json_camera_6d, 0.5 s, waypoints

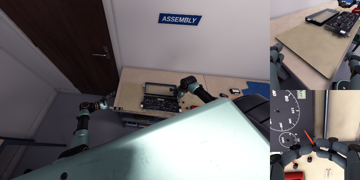R 333 59 845, 1 45 89, 8 -89 45, 5, tips 0 -13 129, 12 9 130, -12 10 130. L -142 86 816, 79 -17 59, 49 76 -43, 126, tips 0 75 145, 12 -74 147, -12 -74 147. Base. Head -20 60. Camera 828, 0 -50 -87
{"right": {"position": [0.333, 0.059, 0.845], "rotation": [-0.997, -0.064, 0.047, 0.079, -0.889, 0.451], "gripper": 0.005, "thumb": [0.000, -0.013, 0.129], "index": [0.012, 0.009, 0.130], "middle": [-0.012, 0.010, 0.130]}, "left": {"position": [-0.142, 0.086, 0.816], "rotation": [0.370, -0.631, -0.681, 0.490, 0.756, -0.434], "gripper": 0.126, "thumb": [0.000, 0.075, 0.145], "index": [0.012, -0.074, 0.147], "middle": [-0.012, -0.074, 0.147]}, "base": [0.000, 0.000, 0.000], "head": [-0.350, 1.046]}

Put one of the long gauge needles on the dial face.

{"right": {"position": [0.198, 0.095, 0.824], "rotation": [-0.989, 0.129, -0.074, -0.149, -0.879, 0.453], "gripper": 0.000, "thumb": [0.000, -0.010, 0.128], "index": [0.012, 0.007, 0.129], "middle": [-0.012, 0.008, 0.129]}, "left": {"position": [-0.143, 0.086, 0.816], "rotation": [0.369, -0.633, -0.680, 0.491, 0.754, -0.436], "gripper": 0.126, "thumb": [0.000, 0.075, 0.145], "index": [0.012, -0.074, 0.147], "middle": [-0.012, -0.074, 0.147]}, "base": [0.000, 0.000, 0.000], "head": [-0.349, 1.046]}
